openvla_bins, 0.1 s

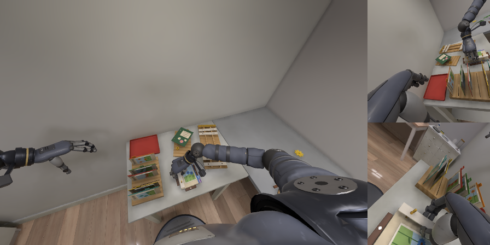R -26 301 707, -1 69 73, -95 22 -21, 18, tips 16 30 124, 24 63 125, 6 63 125, -10 42 59, -22 41 53. L -435 159 520, 23 60 77, -64 69 -35, 96, tips 15 12 123, 21 -106 124, 4 -106 125, -13 -107 122, -28 -104 102. Base. Camera 771, 0 -68 -74

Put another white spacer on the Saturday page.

128 130 131 128 128 128 8 127 127 128 129 130 129 128 128 128 128 128 128 128 128 128 128 128 128 128 128 128 255 128 128 128 128 128 128 128 128 128 128 128 128 128 128 128 128 128 128
